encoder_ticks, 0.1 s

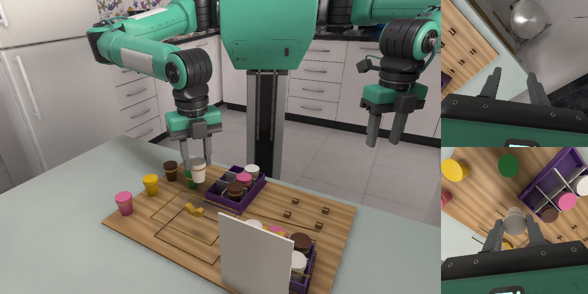R joints 82 27 -87 83 -98 87 -156, 666 -123 133, 1 0 -100, -52 85 0, 38. L joints 92 52 -97 103 89 -84 71, 585 280 170, 1 0 -100, -34 94 0, 45. Torso joints 670. Base. Camera 1206 45 469, -86 -18 -47, -18 98 -4
2978,2360,1056,2988,936,3042,270,38,3095,2639,945,3223,3064,1089,2856,45,670,0,0,2048

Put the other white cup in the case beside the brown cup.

2969,2340,1048,3027,929,3037,264,35,3095,2639,945,3223,3064,1089,2856,45,670,0,0,2048
